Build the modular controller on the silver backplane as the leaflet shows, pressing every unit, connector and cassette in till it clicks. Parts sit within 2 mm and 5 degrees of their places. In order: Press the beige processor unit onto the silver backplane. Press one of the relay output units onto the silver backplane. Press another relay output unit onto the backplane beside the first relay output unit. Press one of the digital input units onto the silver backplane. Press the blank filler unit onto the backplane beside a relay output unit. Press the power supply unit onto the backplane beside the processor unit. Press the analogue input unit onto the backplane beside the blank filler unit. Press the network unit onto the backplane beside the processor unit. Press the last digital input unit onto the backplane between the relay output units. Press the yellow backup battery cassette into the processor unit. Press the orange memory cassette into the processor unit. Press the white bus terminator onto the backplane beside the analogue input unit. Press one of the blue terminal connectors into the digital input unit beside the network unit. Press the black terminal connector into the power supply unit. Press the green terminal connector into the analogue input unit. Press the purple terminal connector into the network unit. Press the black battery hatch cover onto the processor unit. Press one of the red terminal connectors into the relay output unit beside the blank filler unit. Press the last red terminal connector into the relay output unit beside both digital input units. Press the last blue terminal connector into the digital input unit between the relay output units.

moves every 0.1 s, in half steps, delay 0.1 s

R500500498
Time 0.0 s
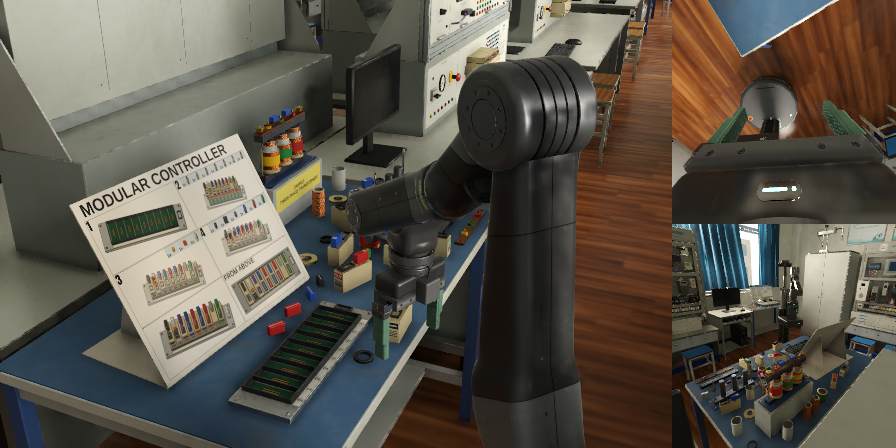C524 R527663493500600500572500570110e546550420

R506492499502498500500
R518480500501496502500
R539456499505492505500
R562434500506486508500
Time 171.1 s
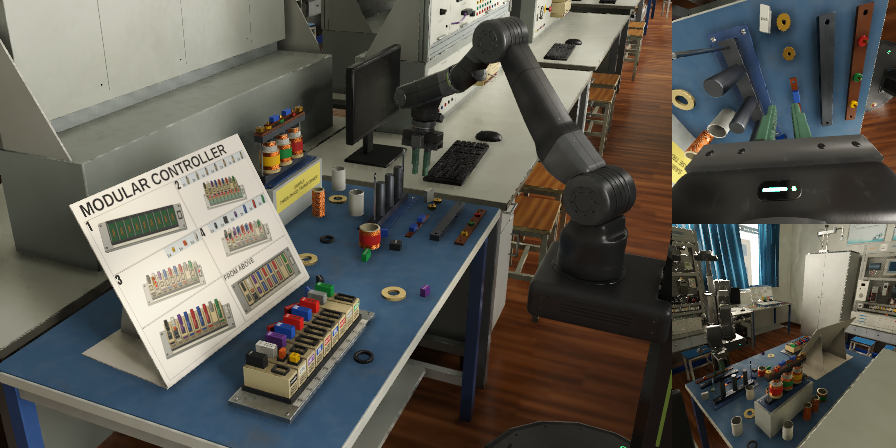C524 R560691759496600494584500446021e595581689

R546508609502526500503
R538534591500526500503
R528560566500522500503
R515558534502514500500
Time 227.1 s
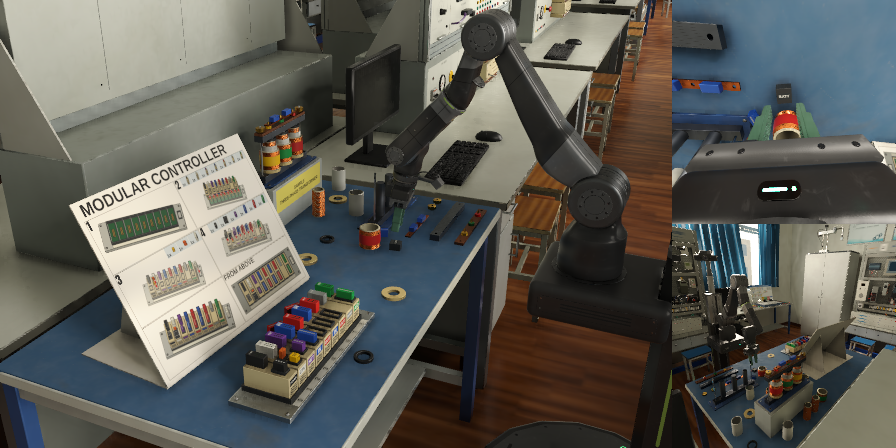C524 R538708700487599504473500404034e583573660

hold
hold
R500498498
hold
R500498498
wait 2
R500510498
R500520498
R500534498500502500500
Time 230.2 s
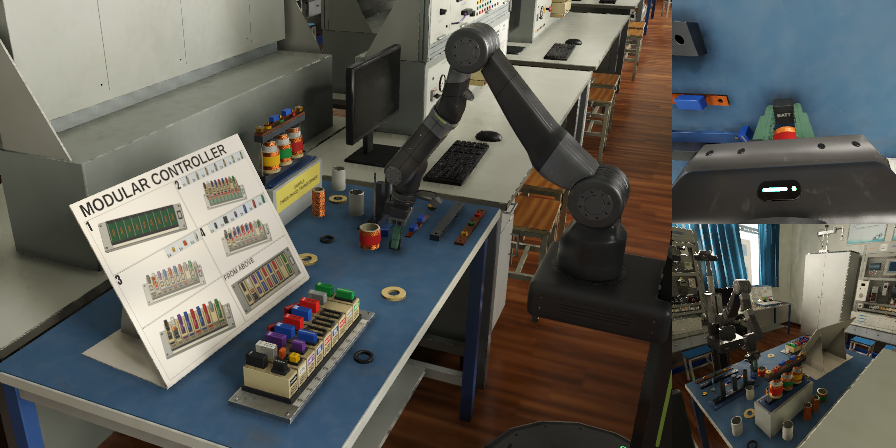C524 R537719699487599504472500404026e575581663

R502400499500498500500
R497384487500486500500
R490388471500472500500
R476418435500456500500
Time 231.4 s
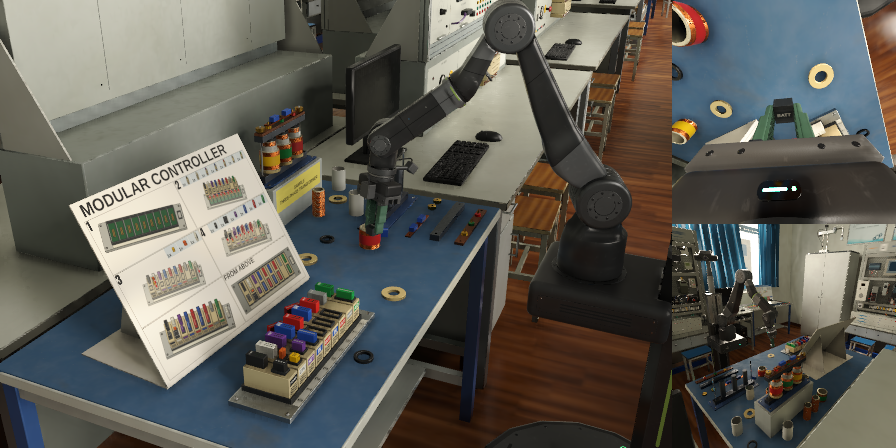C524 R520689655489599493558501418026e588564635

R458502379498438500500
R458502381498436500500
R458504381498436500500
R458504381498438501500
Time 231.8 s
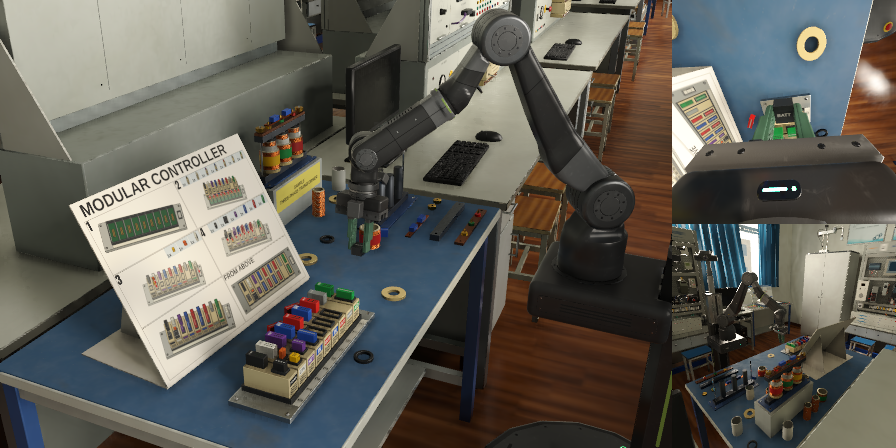C524 R510690626495599488591500459026e582568624

R460504382500438502500
R460506384500438502500
R460506384498438500500
R460506384498436500500
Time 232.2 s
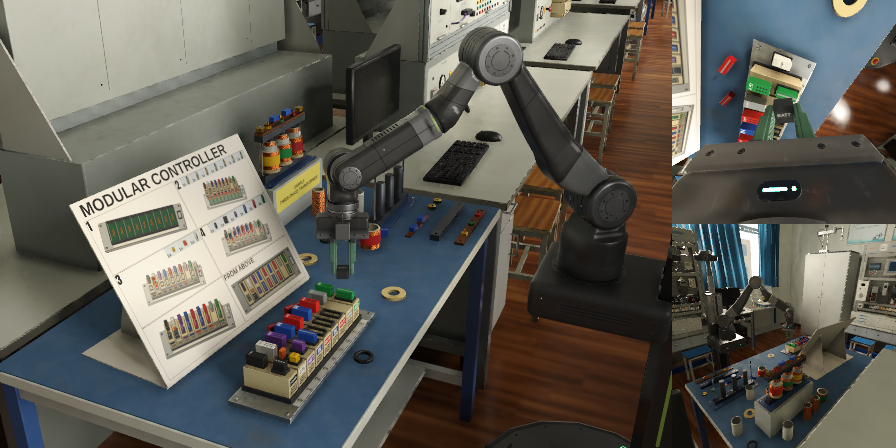C524 R500691600500599487600500504026e575575612

R460508384500436500500
R459510386500438502500
R459510386498438501500
R459510386498438500500
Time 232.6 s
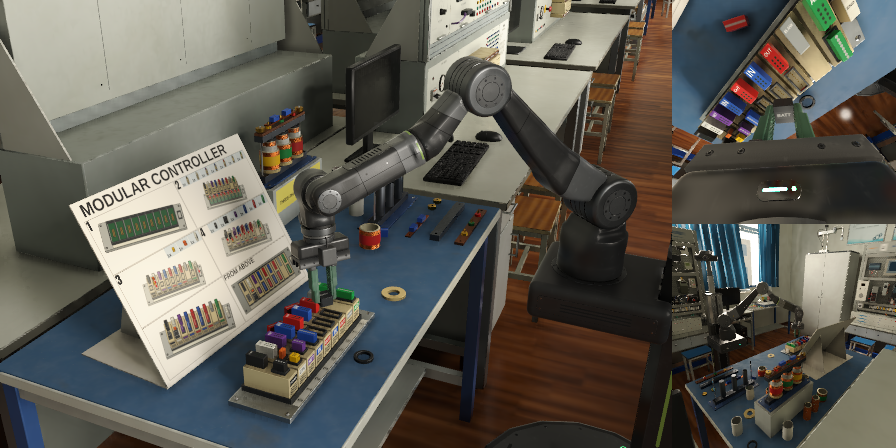C524 R491693575507599488587500550026e567587598

R459512388500438500500
R462512392500440502500
R466512402498446501500
R475508431498462501500
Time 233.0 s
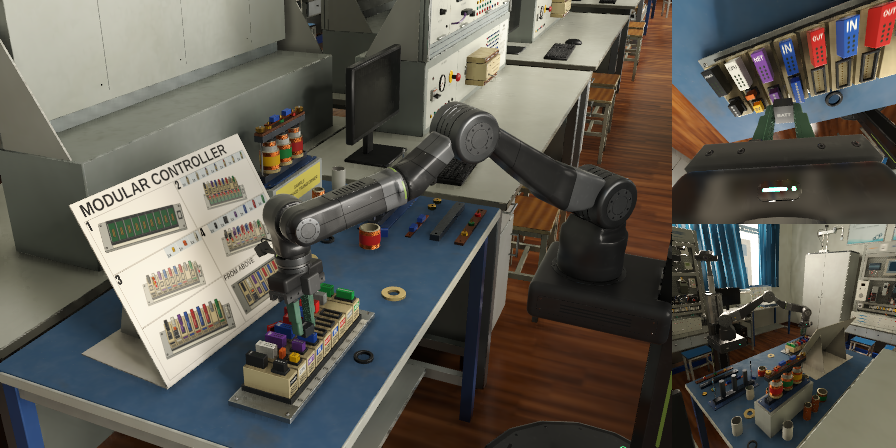C524 R482696551512599493556499583026e560605584

R487504460500478500500
R494498482500490500500
R498500491500494500500
hold
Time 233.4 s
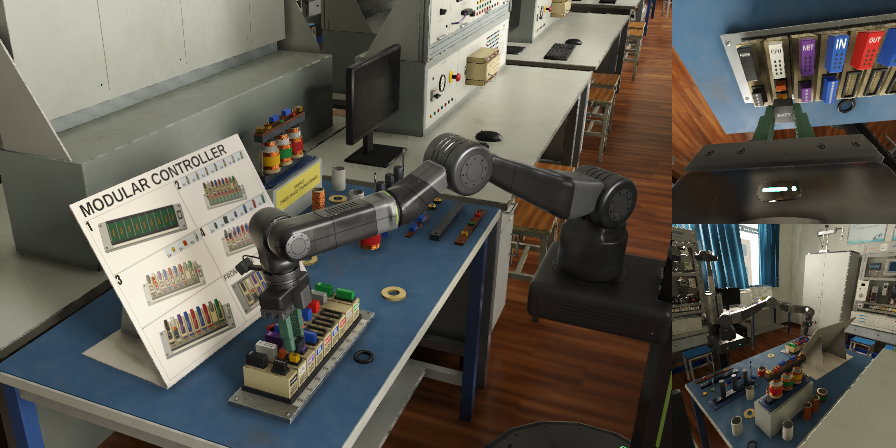C524 R478697543513599495542499591026e557618577

hold
R504498501
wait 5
R503496503
hold
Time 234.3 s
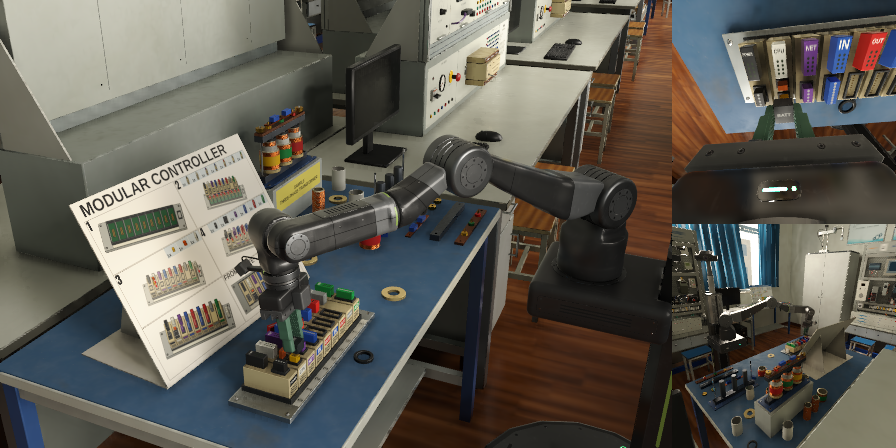C524 R478698543513599495542499591026e557619577

hold
R503498503
hold
hold
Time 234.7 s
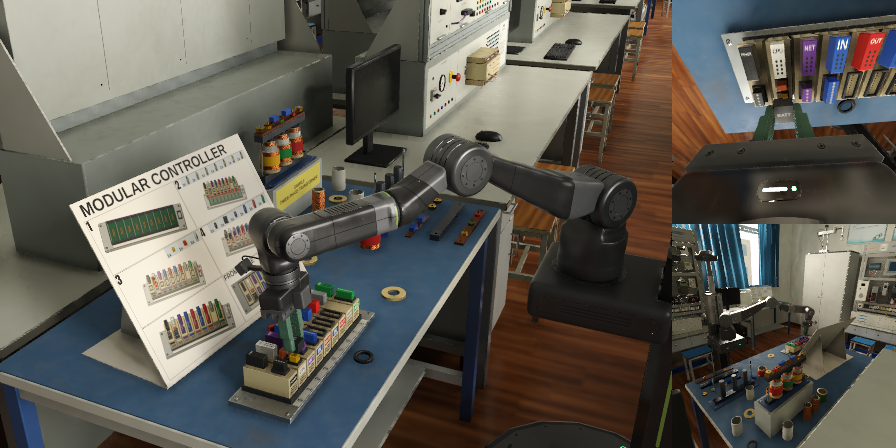C524 R479697543513599495542499591026e557619577

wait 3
R502506499
R502514499
R502518499
R504516501
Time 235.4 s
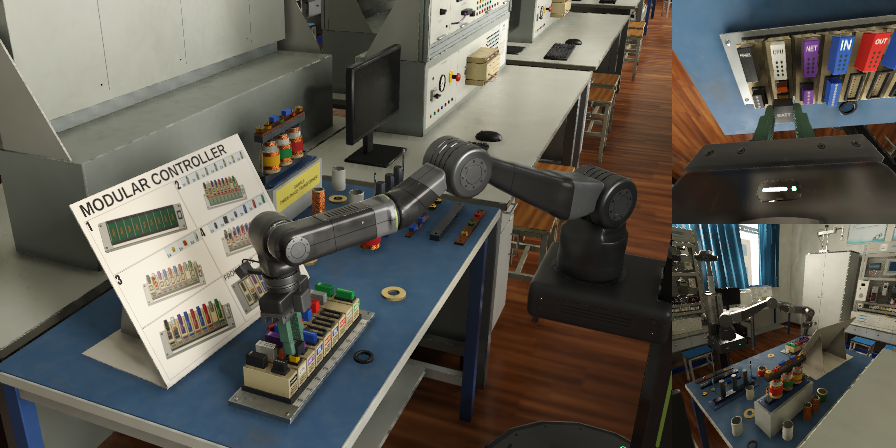C524 R478699543513599495542499591026e556620577

R504516501500500502500
R502514500
R502514500
R501514502
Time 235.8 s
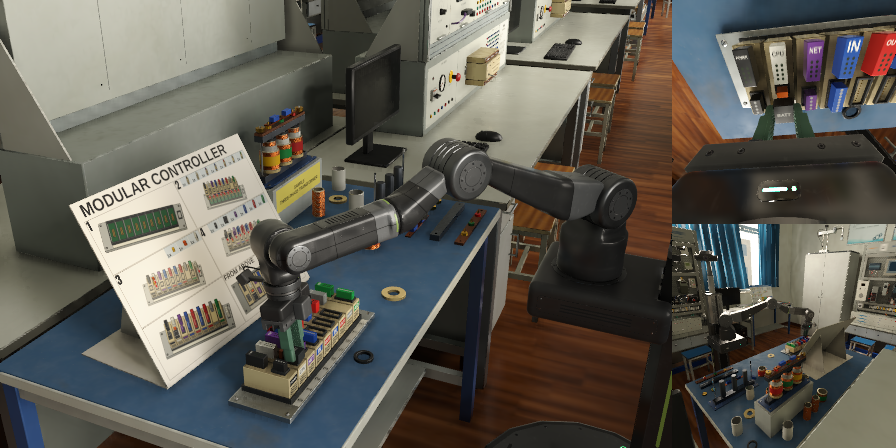C524 R478703543512599495542500591026e556621576

R503508503
hold
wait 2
R502506500
R502510500
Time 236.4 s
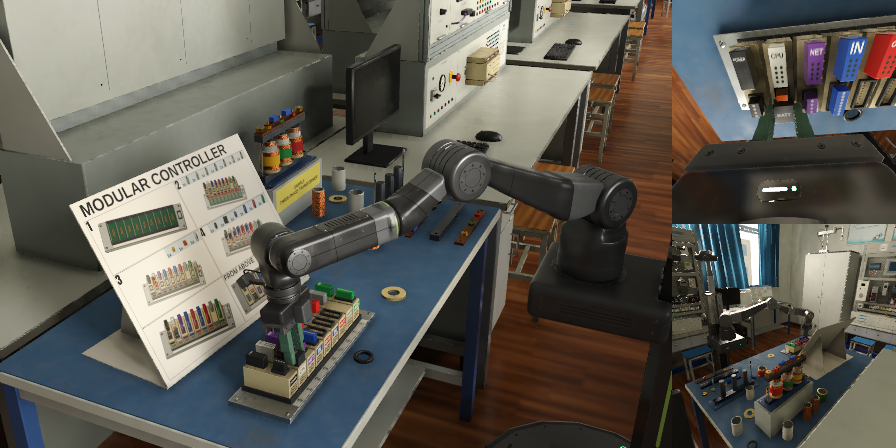C524 R479705543512599494542500591026e556621576

R504516501
R504522501
R504524501
hold
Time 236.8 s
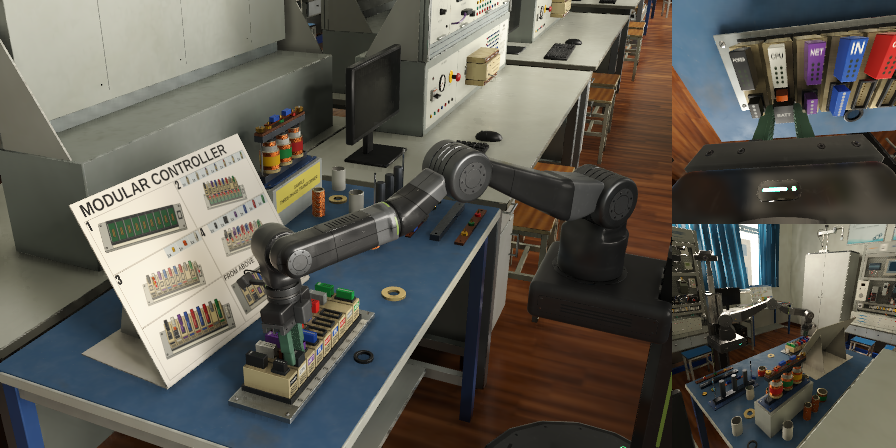C524 R479705543512599494542500591026e556622576

hold
R504510501
R504502501500500498510
R504498501500500500506
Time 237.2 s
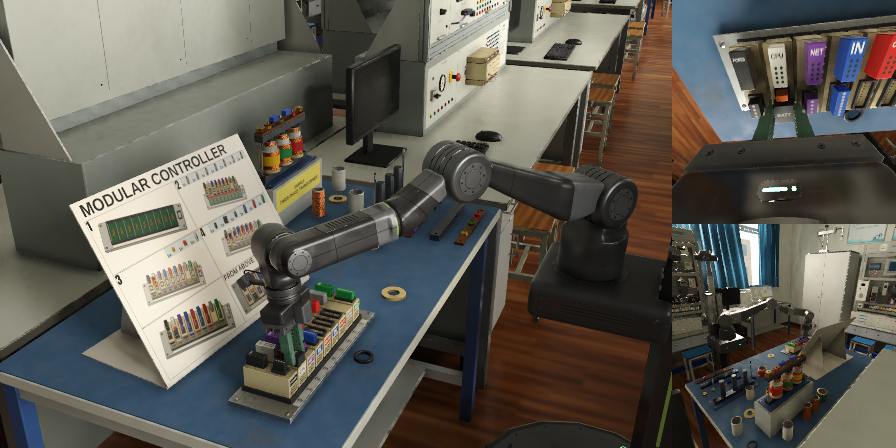C524 R478705543512599495542500591026e556622576

hold
hold
hold
hold
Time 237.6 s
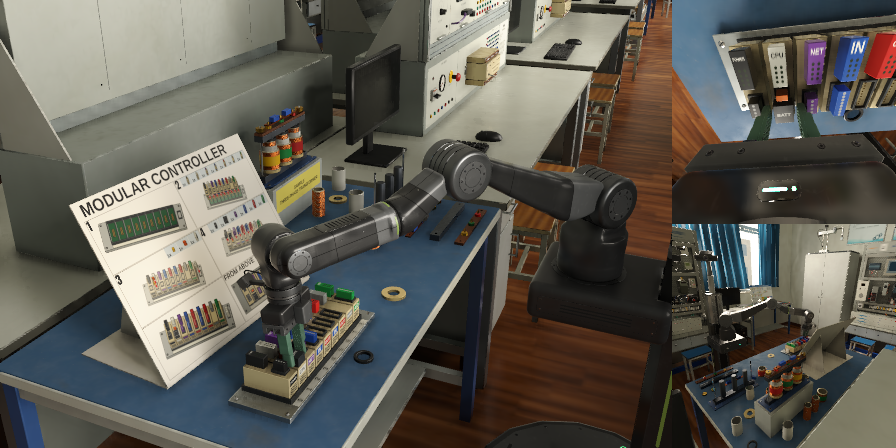C524 R479705543512599495542500591036e556621576

hold
hold
R501482502
R501464504500504500500
R499438520501526502500
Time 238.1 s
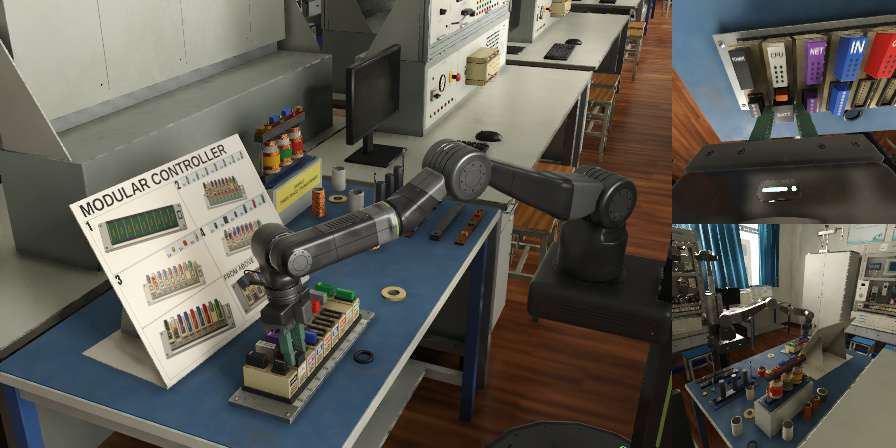C524 R479705543512599495542500591032e556621577

R497424540503552505497
R495438575504572507500
R492466603508582508500
R491488617511586507500
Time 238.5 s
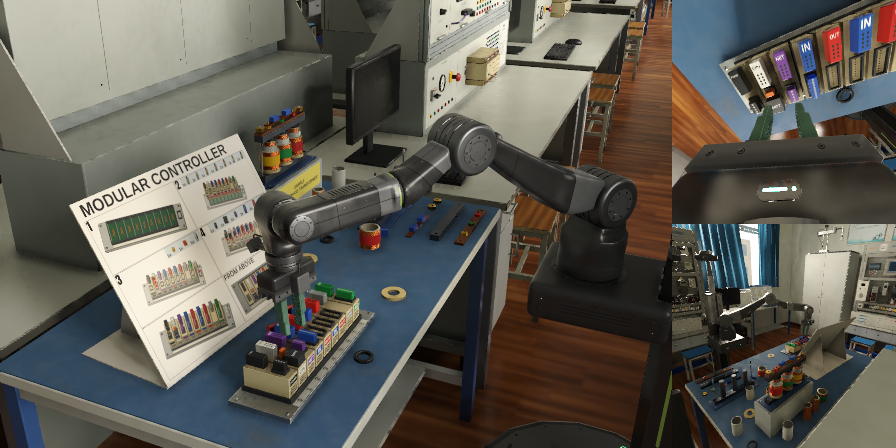C524 R477691552507600493570500572032e559608583

R491496619511586507500
R492500621511586505500
R492500621512586501496
R492500621513586499500
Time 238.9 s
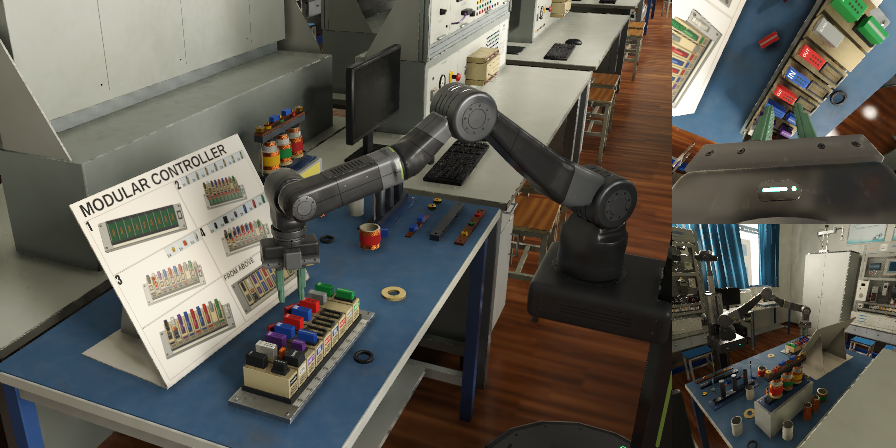C524 R475690577500600499599500516029e560597594

R494502620513586499500
R497512618513586497500
R497526608512584494500
R500556580510574494500
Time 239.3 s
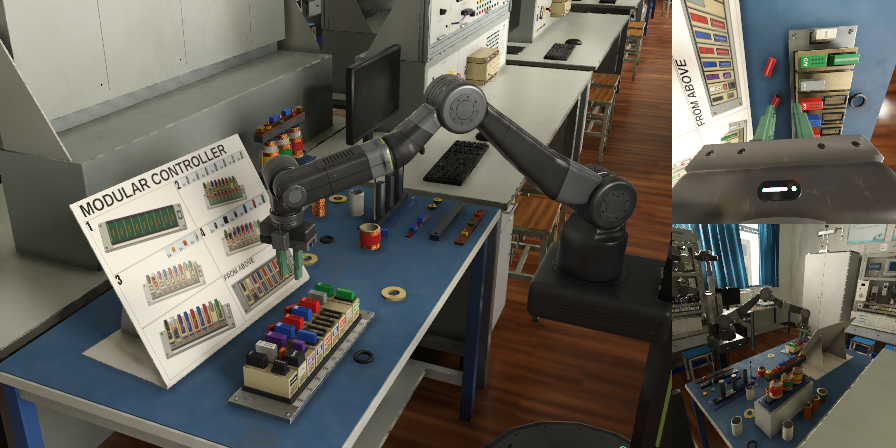C524 R474692603504600507589500454025e557597605

R501576549507558496497
R503564521503532497497
R503538507500510500497
R504518501500500502497
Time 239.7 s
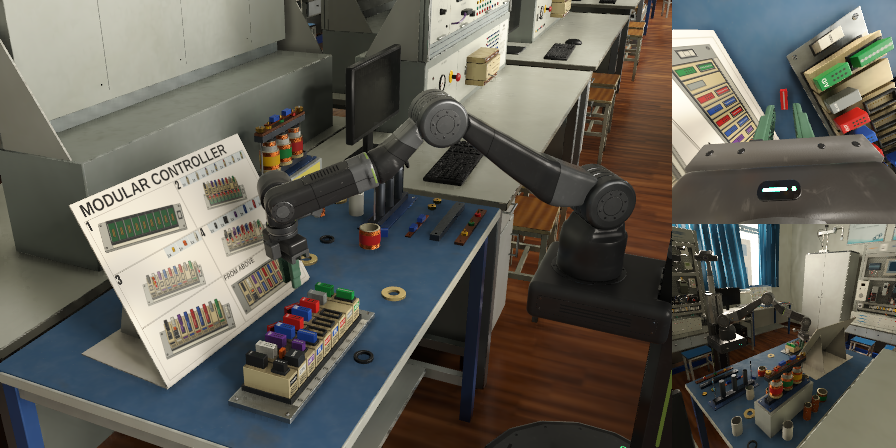C524 R473705615511599508561500421025e550606610

R504510501
hold
hold
hold
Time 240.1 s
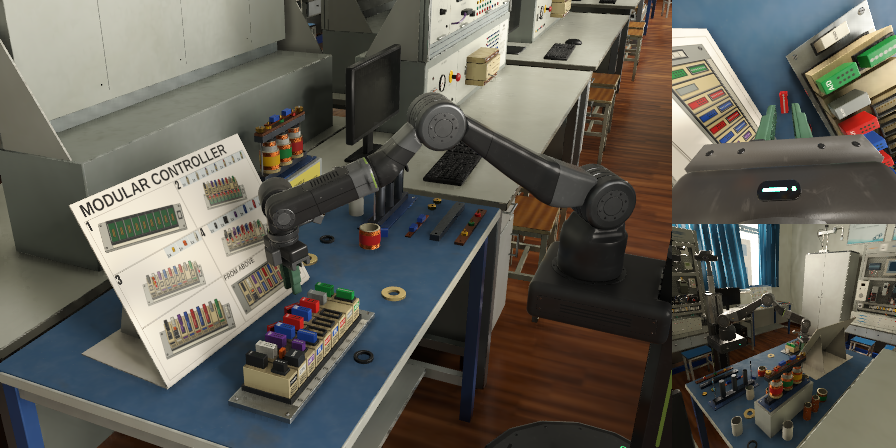C524 R473708615511599508561500421022e550607610

R502498500
hold
R500498498
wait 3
R502508500
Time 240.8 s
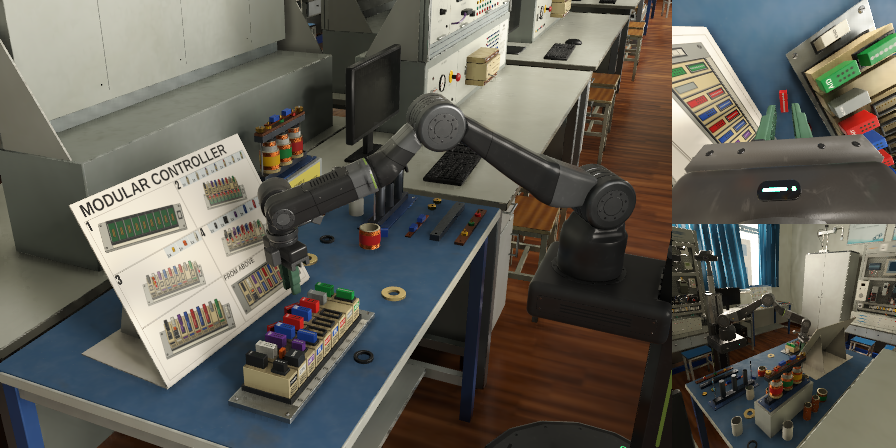C524 R473708615511599508561500421022e550608609

R500518500500502500500
R500532500
R499540498500502500500
R500538498
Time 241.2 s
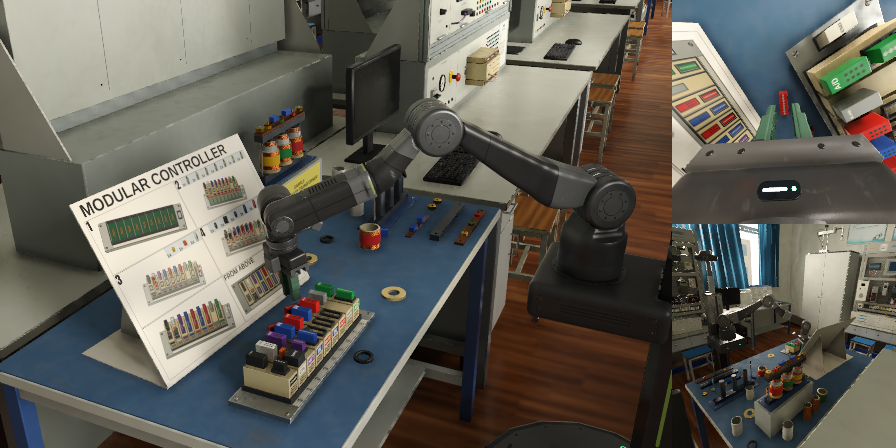C524 R473713614511599508561500420022e548610609

R500528500
R502522500
R502520500
R502512500
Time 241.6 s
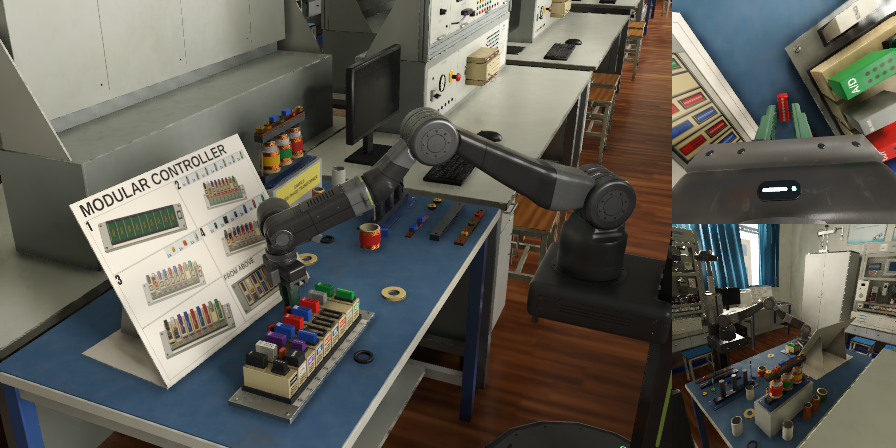C524 R472720614511599508560500420022e546615609

hold
hold
R504498501500500500478
hold
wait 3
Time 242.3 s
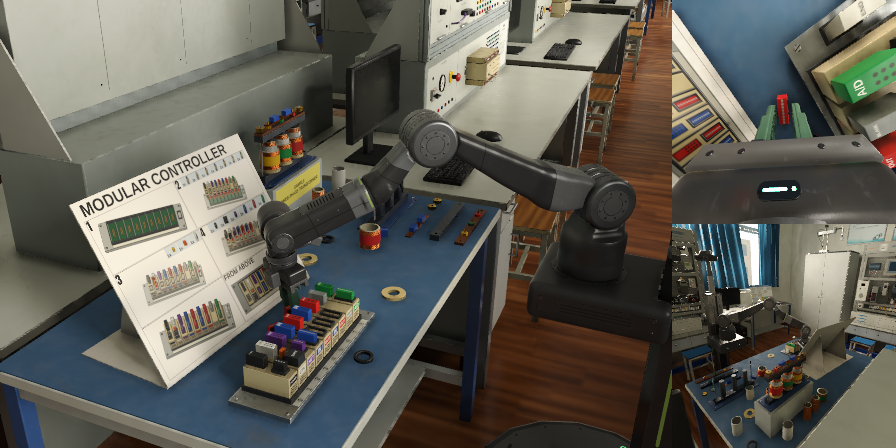C524 R472721614511599508560500420022e546616608

hold
hold
hold
R502480500
R502456500
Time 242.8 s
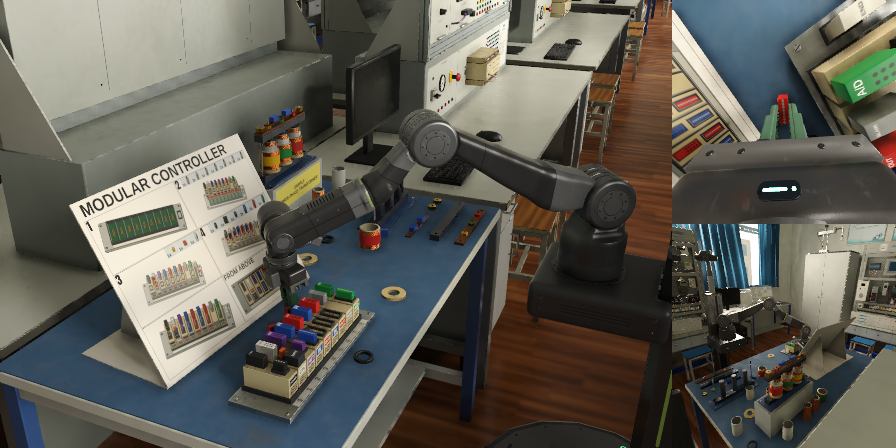C524 R472721614511599508560500420012e546616608

R502422500
R502396500500496500500
R507390497500474500500
R510404492500450500500
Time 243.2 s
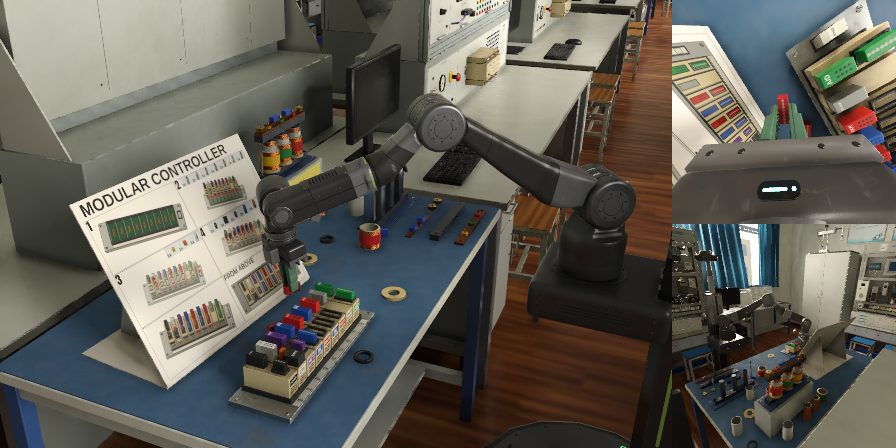C524 R472706614511599508561500421012e550608609

R521428480500428500500
R530450468502414500500
R539472458502406500500
R544488451500406500500
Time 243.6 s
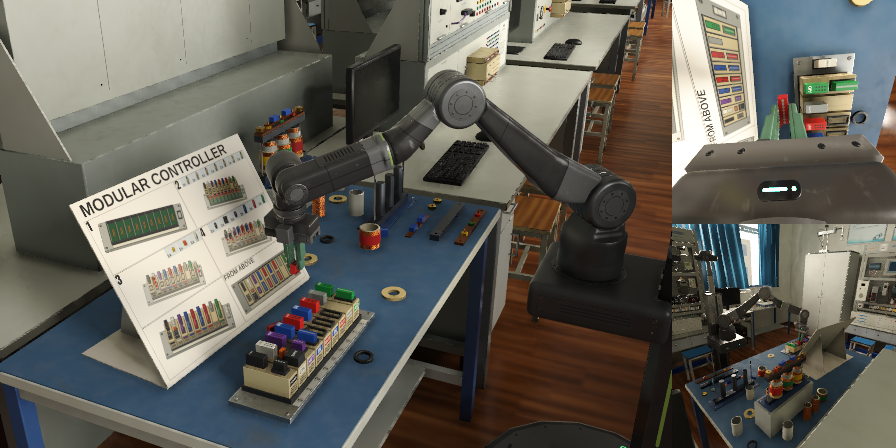C524 R476691610505599513591500459012e558595607

R547500449500406498500
R544506451500406500500
R544514451500406500500
R544520451500408500500
